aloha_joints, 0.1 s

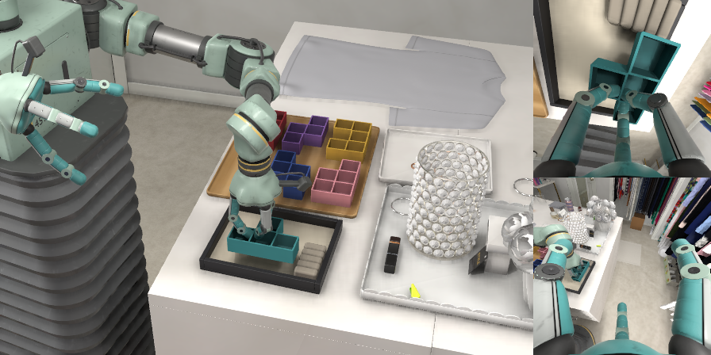R joints 6 108 38 144 -116 64 -24, 407 -265 440, 88 26 -39, 13 -93 -33, 142, tips 0 -82 147, 71 41 147, -71 41 147. L joints 81 12 -80 83 -141 119 -9, 533 12 80, 2 0 -100, 79 -61 1, 4, tips 0 5 145, 11 -4 147, -12 -4 146. Torso joints 427. Base. Camera 1025 -1025 1059, -33 73 -59, 91 41 -1
[1.415, 0.206, -1.397, 1.443, -2.464, 2.076, -0.153, 0.03, 0.000, 0.005, 0.145, 0.011, -0.004, 0.147, -0.012, -0.004, 0.146, 0.101, 1.891, 0.659, 2.517, -2.028, 1.119, -0.426, 1.00, 0.000, -0.082, 0.147, 0.071, 0.041, 0.147, -0.071, 0.041, 0.147, 0.427, 0.000, 0.000, 0.000]

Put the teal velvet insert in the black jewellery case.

[1.411, 0.200, -1.407, 1.436, -2.466, 2.078, -0.153, 0.00, 0.000, -0.002, 0.142, -0.008, 0.004, 0.136, 0.006, 0.001, 0.137, 0.101, 1.891, 0.660, 2.517, -2.028, 1.119, -0.426, 1.00, 0.000, -0.082, 0.147, 0.071, 0.041, 0.147, -0.071, 0.041, 0.147, 0.427, 0.000, 0.000, 0.000]
